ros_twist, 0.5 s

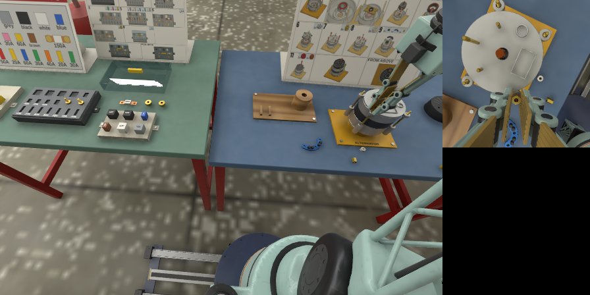R 527 -257 976, 0 0 -100, -96 -27 0, 12. Base. Camera 49 214 1443, 53 3 -85, 7 -100 0

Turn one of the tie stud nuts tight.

twist: {linear: {x: 0.000, y: 0.000, z: -0.001}, angular: {x: 0.00, y: 0.00, z: -1.05}}
gripper: {position: 0.008}
cmd_vel: {linear: {x: 0.000, y: 0.000}, angular: {z: 0.000}}
